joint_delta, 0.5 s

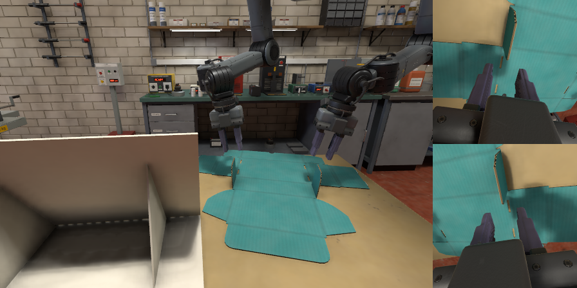R joints -17 -11 24 101 -72 -83 35, 266 -213 105, -4 20 -98, 18 -96 -20, 35. L joints -22 13 -32 107 -23 -72 68, 218 45 106, 4 -20 -98, 18 -96 20, 35. Torso joints 731. Base. Camera 892 -5 364, -86 -36 -36, -39 92 -1

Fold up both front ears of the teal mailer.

R439679492418640669398500 L416662481498579619503500 B500500500
